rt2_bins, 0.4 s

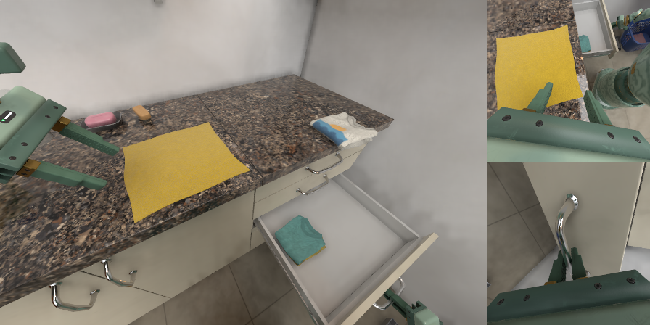R 292 -500 23, 79 14 -60, 55 27 79, 11. L 416 238 544, 20 -51 -83, -98 -16 -14, 60. Base. Head 0 46. Camera 229 0 743, 70 0 -72, 0 -100 0

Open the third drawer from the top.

0 121 124 128 128 128 128 254 128 128 128 128 128 128 115 128 128 128 128 128
